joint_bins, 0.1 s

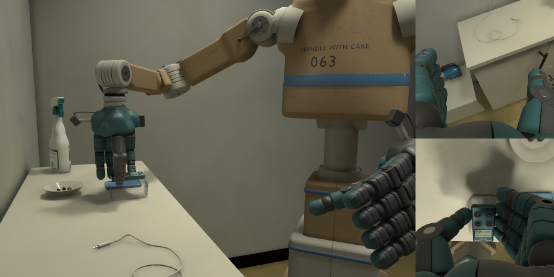R joints 3 62 97 63 -95 142, 399 -544 74, 0 1 -100, -70 -71 -1, 41, tips 0 -36 180, 43 30 183, 14 30 183, -14 30 183, -43 30 183. L joints 12 6 97 60 -65 21, 582 51 106, 51 -76 -40, -86 -47 -19, 156, tips 0 97 180, 43 -94 184, 14 -94 184, -14 -94 184, -43 -94 184. Torso joints 547. Camera 1162 86 302, -90 -42 -14, -42 91 0

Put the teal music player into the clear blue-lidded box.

128 127 127 127 128 127 42 128 128 128 128 128 128 128 128 128 128 128 128 128 128 128 128 128 128 128 128 128 255 128 128 128 128 128 128 128 128 128 128 128 128 128 128 128 128
